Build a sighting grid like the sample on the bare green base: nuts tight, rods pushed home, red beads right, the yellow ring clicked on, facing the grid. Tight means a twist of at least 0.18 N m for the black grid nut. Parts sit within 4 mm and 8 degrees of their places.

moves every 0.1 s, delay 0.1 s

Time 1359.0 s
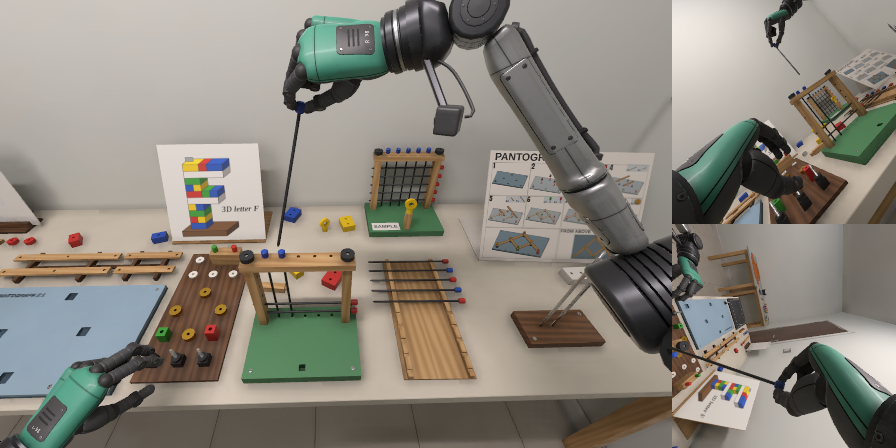C540 R490530353452565559412468464001t515536624i516558625m507545563r490543556l478542551e583558294 L427620300534566567469575442036t519484626i521433626m504433625r491467568l480467562e441594185 E500535

R492501486513487494500
R496501483513487494500
R499501480513487495500
R501504481512487495500
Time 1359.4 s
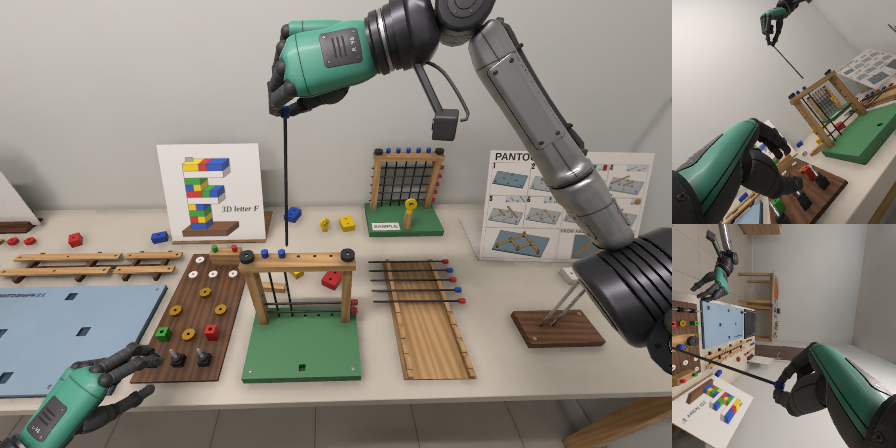C540 R486530348446558561419484443001t515536624i516558625m507545563r490543556l478542551e581557295 L427620300534566567469575442036t519484626i521433626m504433625r491467568l480467562e441594185 E500535

R501508485509490496500
R501513491506494497500
R500512496503497499500
R500508498
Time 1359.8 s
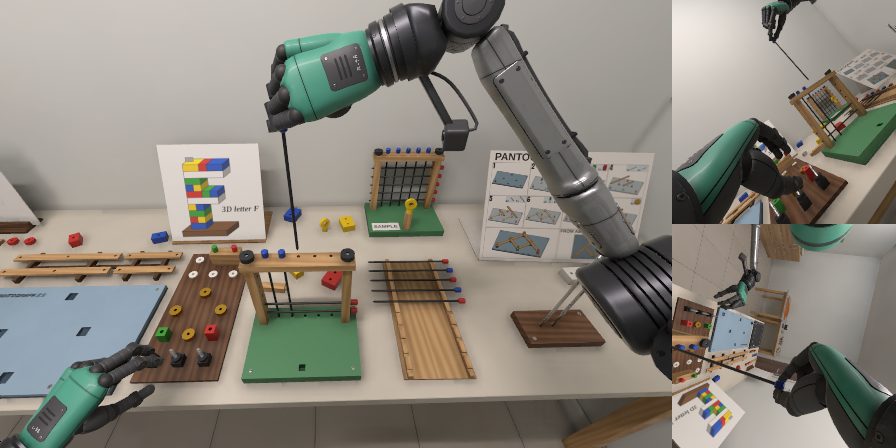C540 R486533342440552561427497431001t515536624i516558625m507545563r490543556l478542551e583559294 L427620300534566567469575442036t519484626i521433626m504433625r491467568l480467562e441595185 E500535

R500503499500499500500
R500502499
hold
hold
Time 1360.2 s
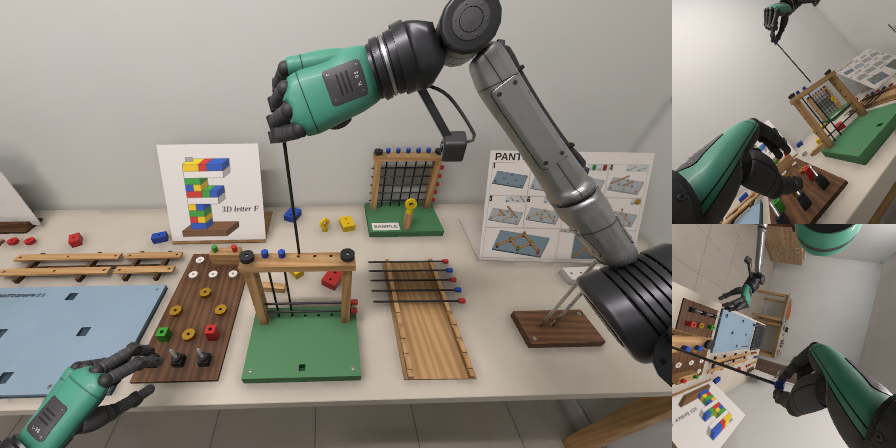C540 R486536341440552560429498430001t515536624i516558625m507545563r490543556l478542551e583561293 L427620300534566567469575442036t519484626i521433626m504433625r491467568l480467562e441595185 E500535

R500500500
hold
R500500500501500500500
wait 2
R500500500
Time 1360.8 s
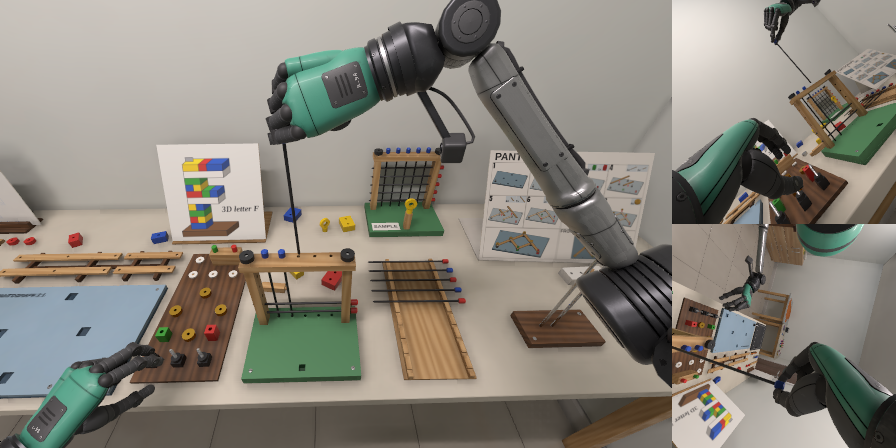C540 R486536341440551561429499430001t515536624i516558625m507545563r490543556l478542551e583561293 L427620300534566567469575442036t519484626i521433626m504433625r491467568l480467562e441594185 E500535

R500501501
R499501502
R499501503
R499501504
R499501504
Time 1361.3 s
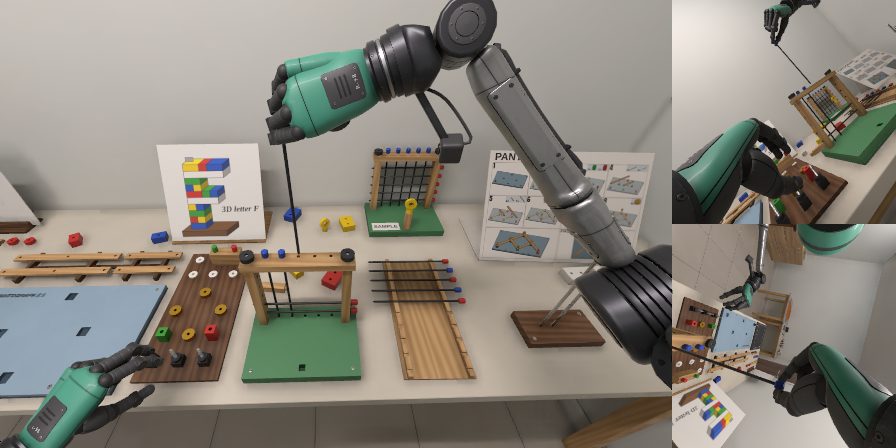C540 R486536342440552561429499430001t515536624i516558625m507545563r490543556l478542551e583561293 L427620300534566567469575442036t519484626i521433626m504433625r491467568l480467562e441594185 E500535

R499501503
R499501502
hold
R500501500
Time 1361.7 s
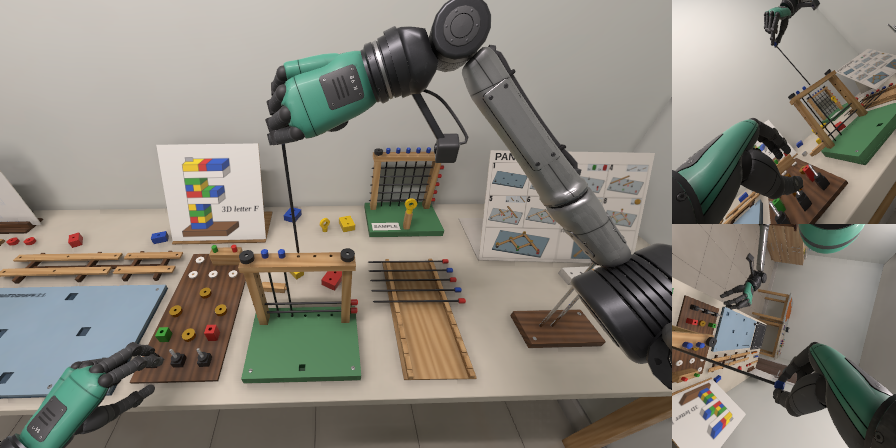C540 R485537343439552561429499430001t515536624i516558625m507545563r490543556l478542551e582561293 L427620300534566567469575442036t519484626i521433626m504433625r491467568l480467562e441594185 E500535

hold
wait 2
R500501500
R500502499
R500502499
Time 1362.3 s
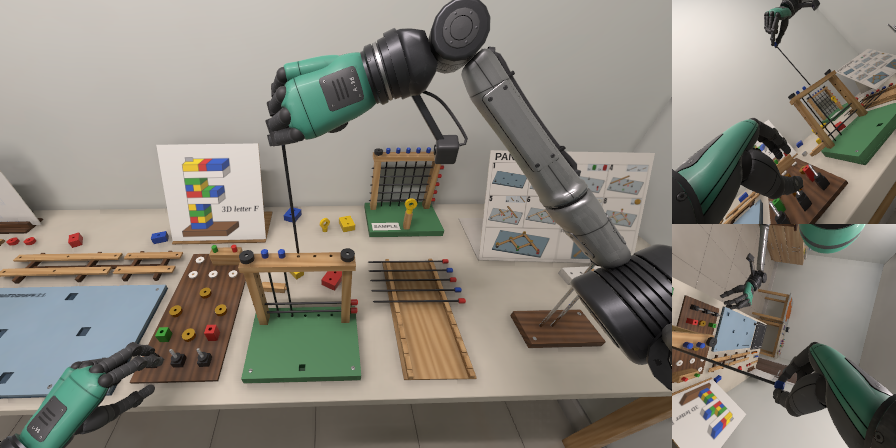C540 R485537343440551561429499430001t515536624i516558625m507545563r490543556l478542551e582561293 L427620300534566567469575442036t519484626i521433626m504433625r491467568l480467562e441595185 E500535

R500502499
R500503499
R500503499e504499499
R500503500
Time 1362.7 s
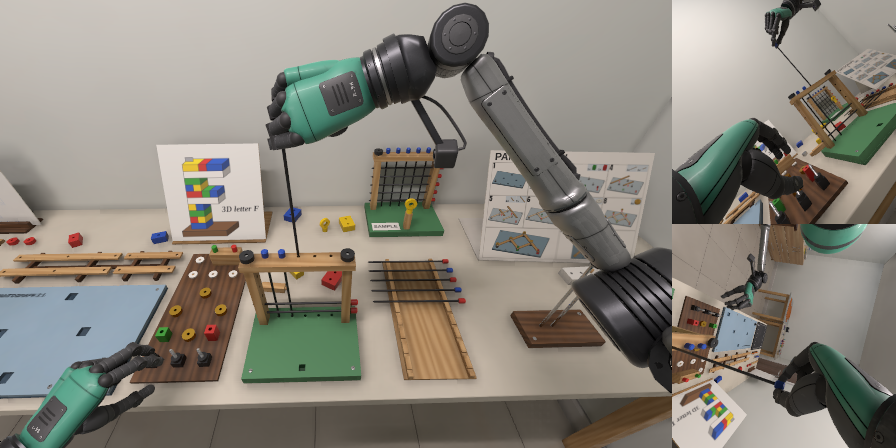C540 R485539343440551561429499430001t515536624i516558625m507545563r490543556l478542551e582562293 L427620300534566567469575442036t519484626i521433626m504433625r491467568l480467562e441595185 E500535

R500502500
hold
Rt503511497r500501500
R500500499
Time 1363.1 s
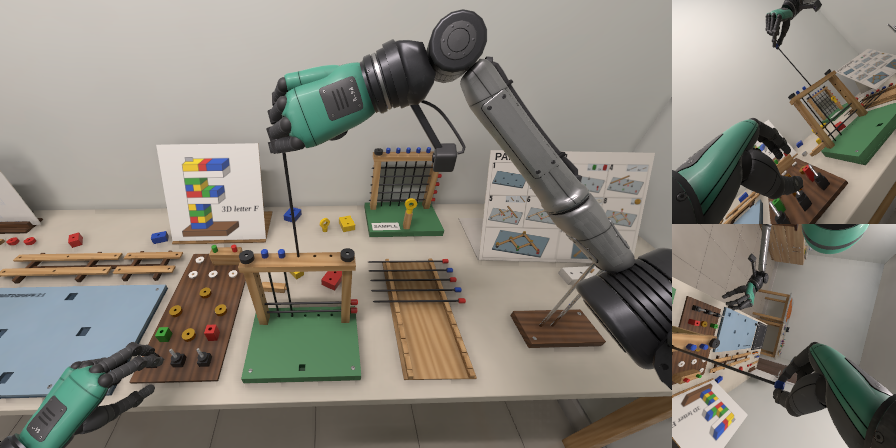C540 R485540343440551561429499430001t515536624i516558625m507545563r490543556l478542551e583562292 L427620300534566567469575442036t519484626i521433626m504433625r491467568l480467562e441594185 E500535

hold
hold
hold
R501508498501500500500
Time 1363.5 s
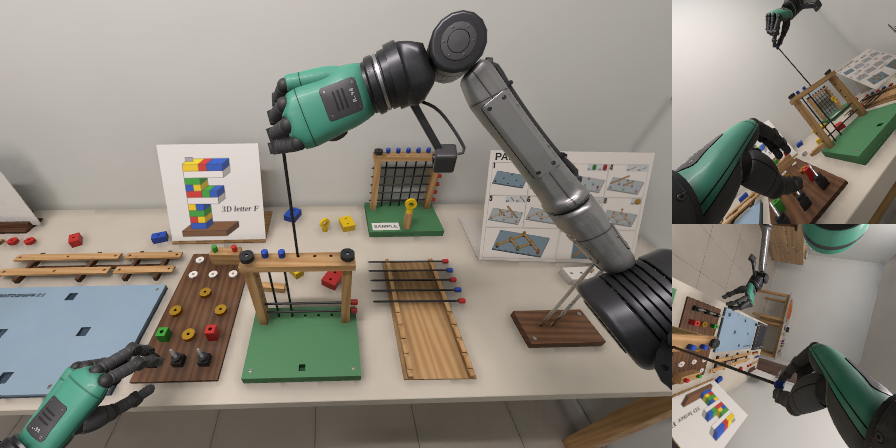C540 R485540343440551561429499430001t516536624i516558625m507545563r490543556l478542551e583562292 L427620300534566567469575442036t519484626i521433626m504433625r491467568l480467562e441594185 E500535

R502518496502500500500
R502532495502500501500
R502541496502500501500
R501548497
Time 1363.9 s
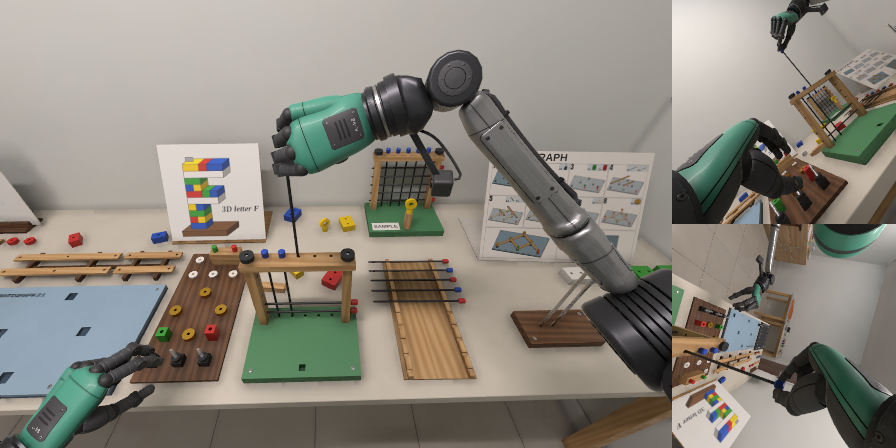C540 R486549341439550562429500430001t516536624i516558625m507545563r490543556l478542551e586567289 L427620300534566567469575442036t519484626i521433626m504433625r491467568l480467562e441594185 E500535

R501550499
R500551500
R500550500
R500542500
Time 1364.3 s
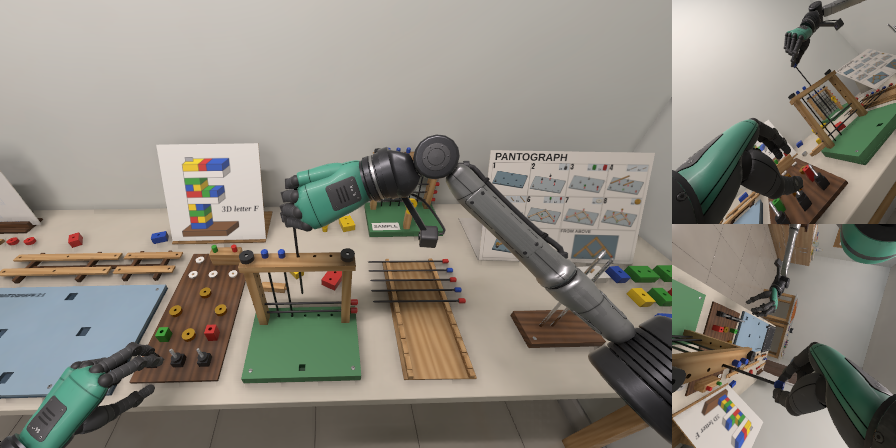C540 R486569341439549562429500430001t516536624i516558625m507545563r490543556l478542551e588577282 L427620300534566567469575442036t519484626i521433626m504433625r491467568l480467562e441594185 E500535

R500532499
R500521500
R500513500
R500506500
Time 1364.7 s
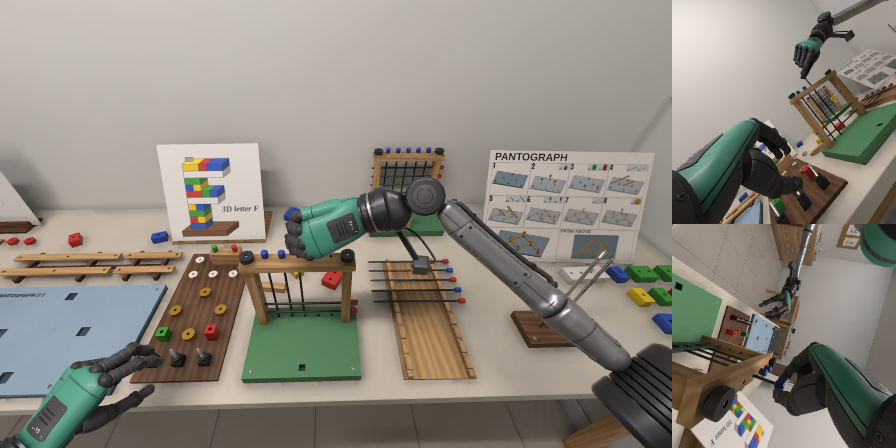C540 R486582341439549562429501430001t516536624i516558625m507545563r490543556l478542551e589582276 L427620300534566567469575442036t519484626i521433626m504433625r491467568l480467562e441594185 E500535

Rt501510497
hold
R500500500
hold
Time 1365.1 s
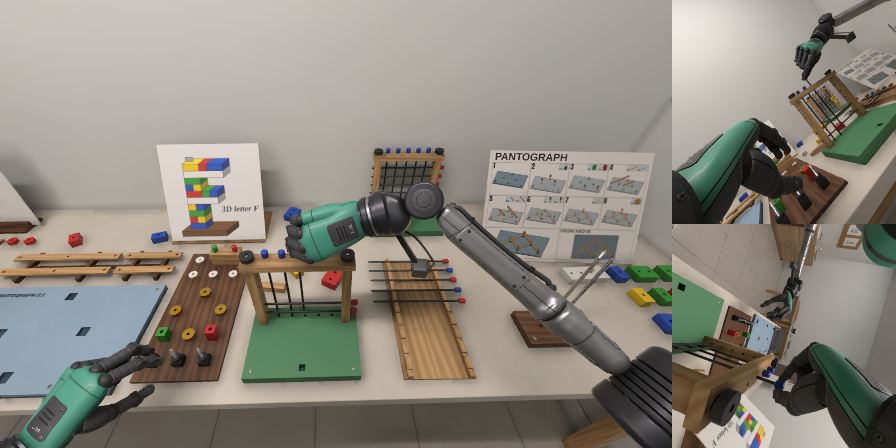C540 R486583341439549562429501430001t516536624i516558625m507545563r490543556l478542551e589583276 L427620300534566567469575442036t519484626i521433626m504433625r491467568l480467562e441594185 E500535

hold
R500502499
R500504499
R500506500500500499500
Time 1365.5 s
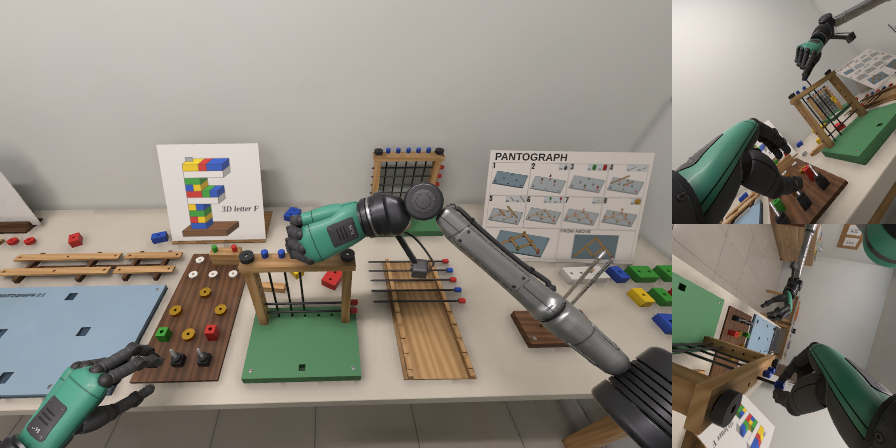C540 R486583341439549562429501430001t516536624i516558625m507545563r490543556l478542551e589583276 L427620300534566567469575442036t519484626i521433626m504433625r491467568l480467562e441594185 E500535

R500507500
R499506500
R500505500
R500504500
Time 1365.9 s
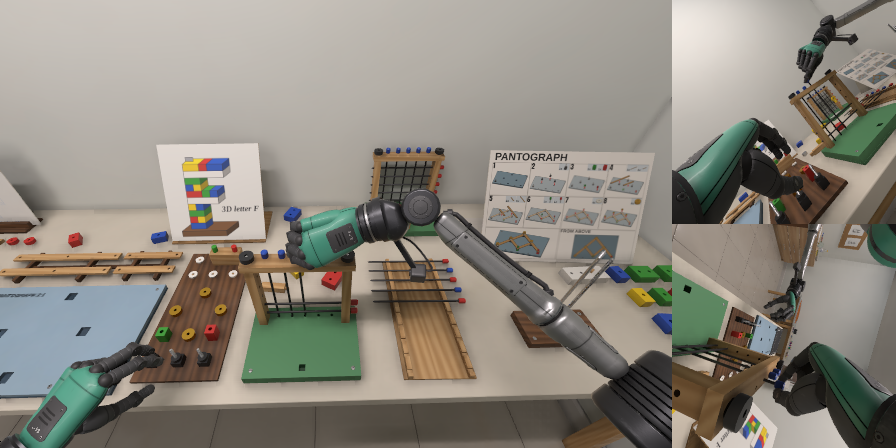C540 R486586341440550562429501430001t516536624i516558625m507545563r490543556l478542551e589584275 L427620300534566567469575442036t519484626i521433626m504433625r491467568l480467562e441594185 E500535

R500504500
R500503500
R500502500
hold
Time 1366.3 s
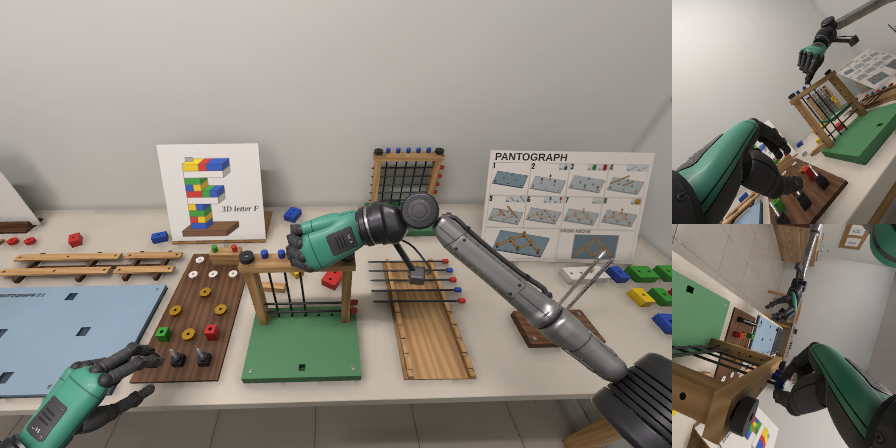C540 R486588341440550562429501430001t516536624i516558625m507545563r490543556l478542551e589584275 L427620300534566567469575442036t519484626i521433626m504433625r491467568l480467562e441594185 E500535

R500501500
hold
hold
hold
R500503500
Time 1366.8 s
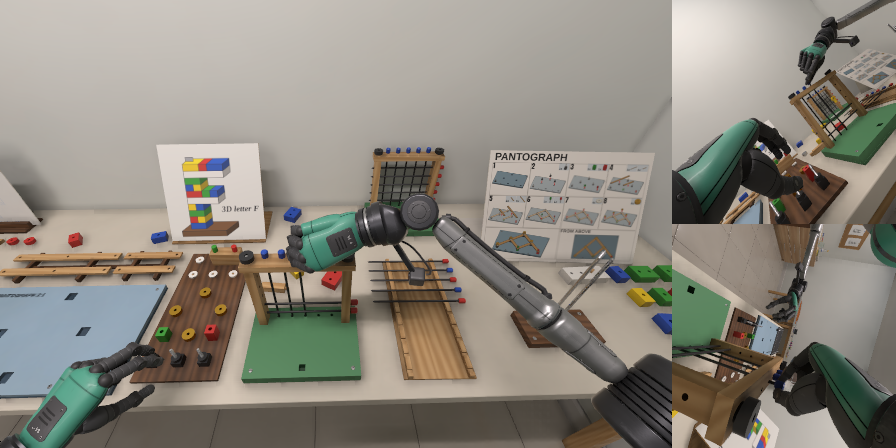C540 R486588341440550562429501430001t516536624i516558625m507545563r490543556l478542551e589584274 L427620300534566567469575442036t519484626i521433626m504433625r491467568l480467562e441594185 E500535

R500507500
R500508500
R500506500
R500503500
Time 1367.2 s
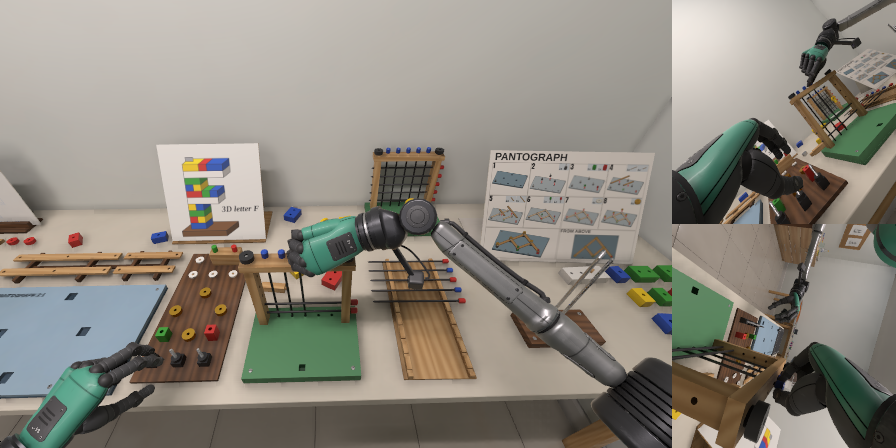C540 R486591341440550562429501430001t516536624i516558625m507545563r490543556l478542551e589585274 L427620300534566567469575442036t519484626i521433626m504433625r491467568l480467562e441594185 E500535

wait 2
R500501500
R500502500500500501500
hold
R500503500
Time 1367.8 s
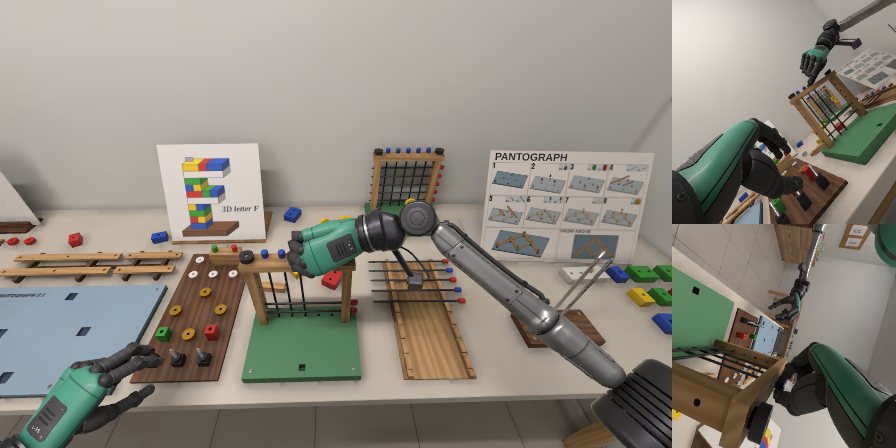C540 R486591341439549563428501430001t515536624i516558625m507545563r490543556l478542551e589586273 L427620300534566567469575442036t519484626i521433626m504433625r491467568l480467562e441594185 E500535

hold
hold
R500502500
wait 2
R501502499t502505499i501495499
R501501499t499500500i500499500
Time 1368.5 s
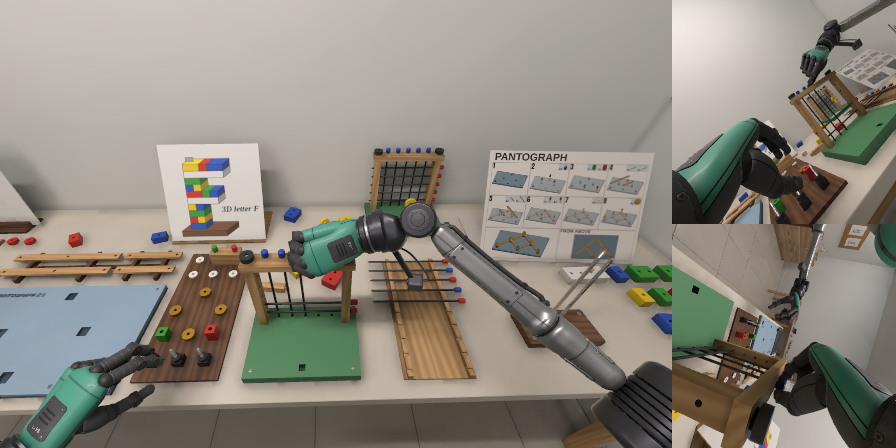C540 R486591341439549563428501430001t515536624i516558625m507545563r490543556l478542551e588586273 L427620300534566567469575442036t519484626i521433626m504433625r491467568l480467562e441595185 E500535

R501501499t500499500i500501500
R502500498t500498500i500501500
R508494492t501498500i500502500
R515489487499501501500t501497500i500503500
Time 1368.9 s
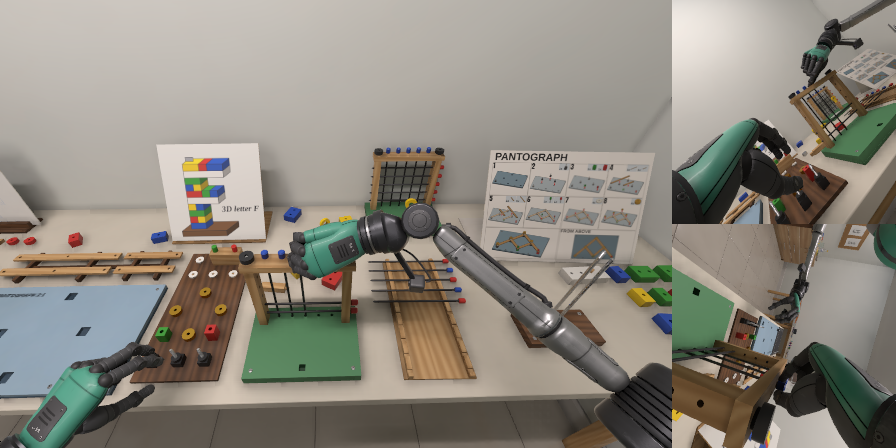C540 R487591340439549562429501430004t514534624i516560626m507545563r490543556l478542551e589586273 L427620300534566567469575442036t519484626i521433626m504433625r491467568l480467562e441594185 E500535

R518487489495505503500m500500501e520495489
R518489494491509505500t500497500m500500502r500500503l500500503
R516492500488512506500t500498500m500499507r500498506l501498505
R514494503487513507500m500499504r500498504l501497506
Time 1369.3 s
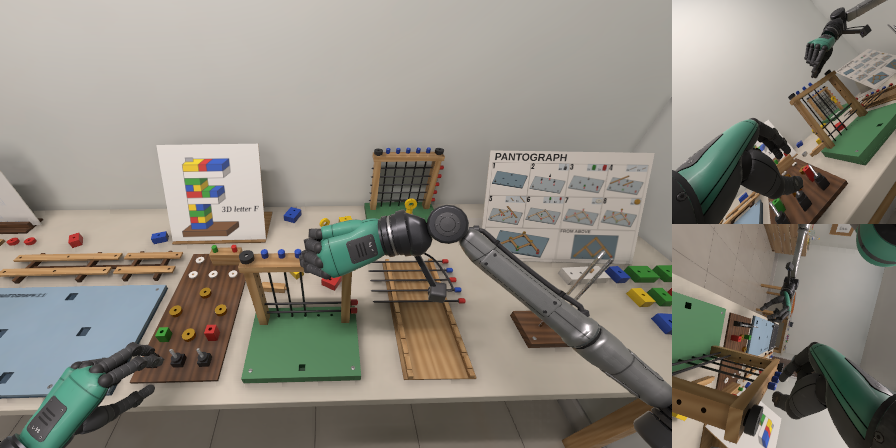C540 R494587337442552563423491437008t515531624i516563626m507545564r490543557l478542552e596585269 L427620300534566567469575442036t519484626i521433626m504433625r491467568l480467562e441595185 E500535

R512494505487513508500m500499507r500498506l500498503
R513494505487513508500m499500505l500500502
R513495505487513507500m499500505r500498503l500500502
R514495504487513507500r500500502l501499502
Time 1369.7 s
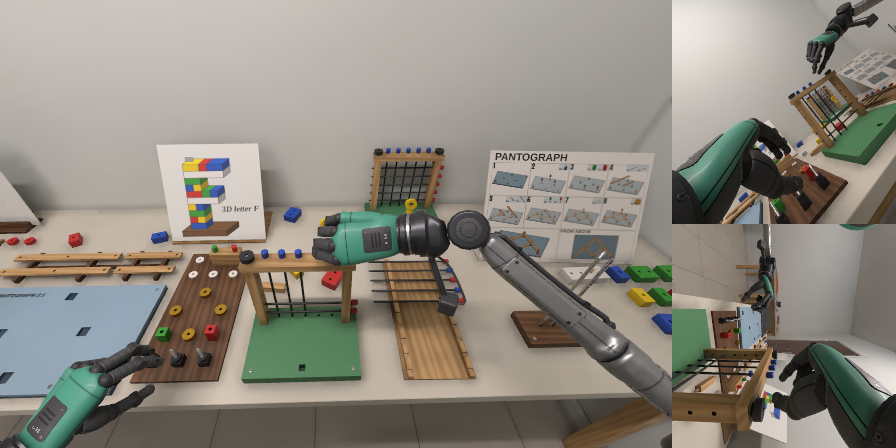C540 R500585338448558563415472456008t515530624i516563626m506543572r490541564l478540557e600585264 L427620300534566567469575442036t519484626i521433626m504433625r491467568l480467562e441595185 E500535

R514495505487513507500m500500502l501499502
R514495505487513507500
R515496505487513507500r500500501
R516498504487513507500
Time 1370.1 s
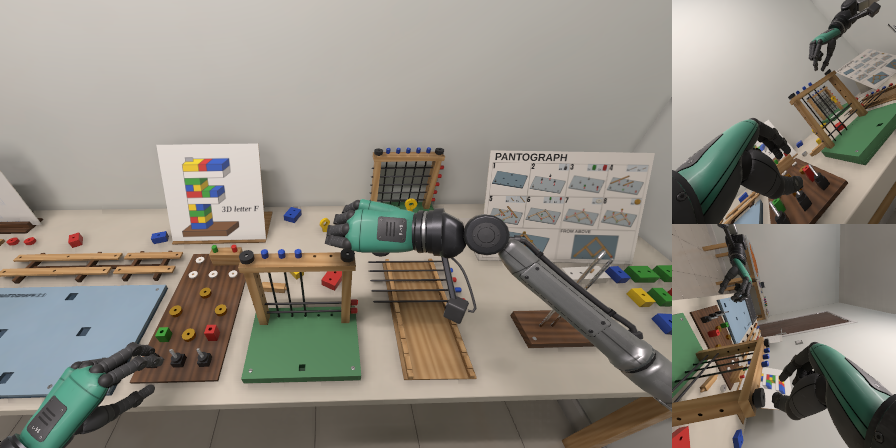C540 R506583340454565561412457478008t515530624i516563626m506543574r490540566l479539559e604584260 L427620300534566567469575442036t519484626i521433626m504433625r491467568l480467562e441595185 E500535

R517500505487513507500
R518501505487514508500
R519503505487514507500
R521505505487513507500
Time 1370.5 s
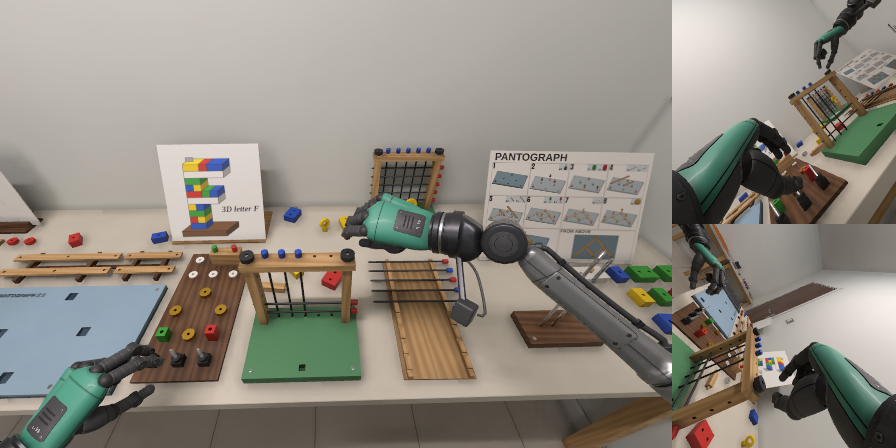C540 R513583342457571556416446504008t515530624i516563626m506543574r490540566l479539559e607583256 L427620300534566567469575442036t519484626i521433626m504433625r491467568l480467562e441595185 E500535

R522507505487513507500
R524509505487513507500
R526511505487513507500
R528515505487513507500
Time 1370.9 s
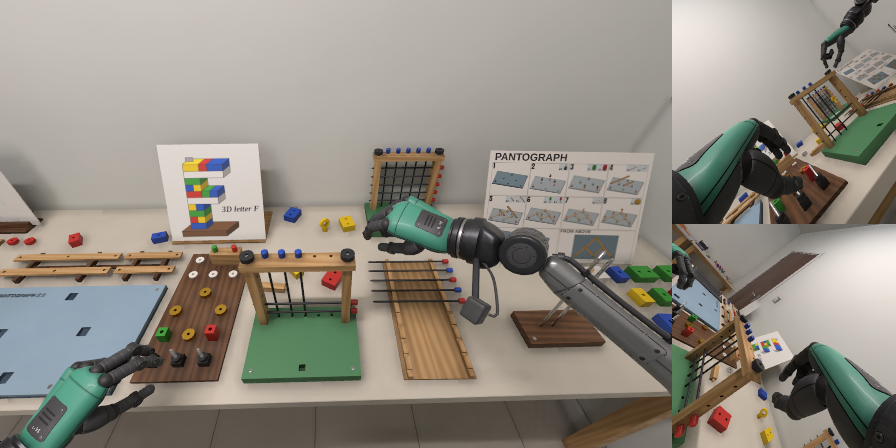C540 R523587344459576550425441529008t515530624i516563626m506543574r490540566l479539559e611582251 L427620300534566567469575442036t519484626i521433626m504433625r491467568l480467562e441595185 E500535

R529518505487514507500
R531520506487514507500
R533523506487513507500
R535525505487513507500
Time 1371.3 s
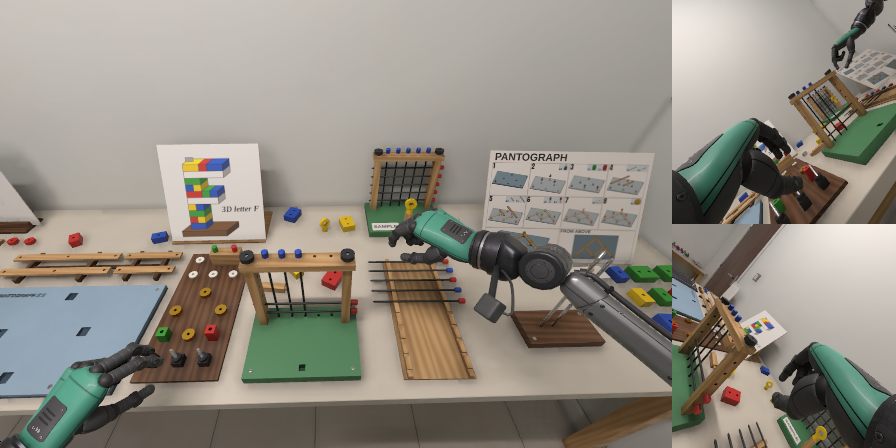C540 R535594346460581543439441554008t515530624i516563626m506543574r490540566l479539559e614581244 L427620300534566567469575442036t519484626i521433626m504433625r491467568l480467562e441595185 E500535

R537527505486513507500
R538528506487513507500
R537528505487513507500
R537529505487514507500
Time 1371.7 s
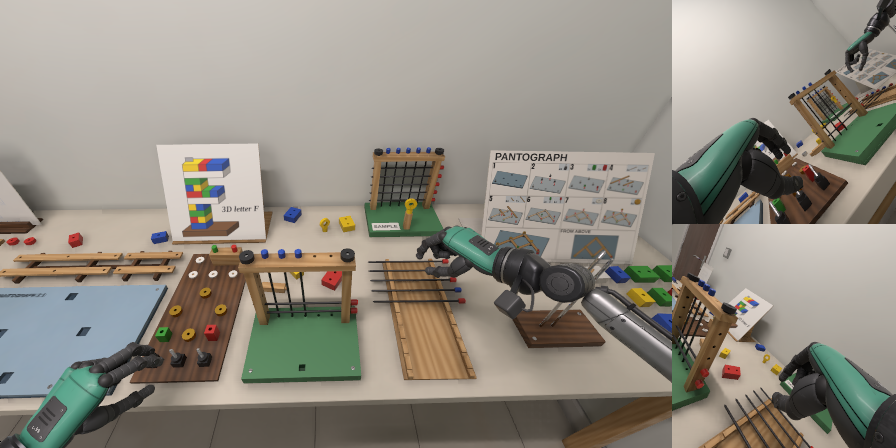C540 R550606348458584535457448574008t515530624i516563626m506543574r490540566l479539559e616580238 L427620300534566567469575442036t519484626i521433626m504433625r491467568l480467562e441595185 E500535

R538528505487514507500
R538529505487513507500
R537528506487513507500
R537529506486513507500
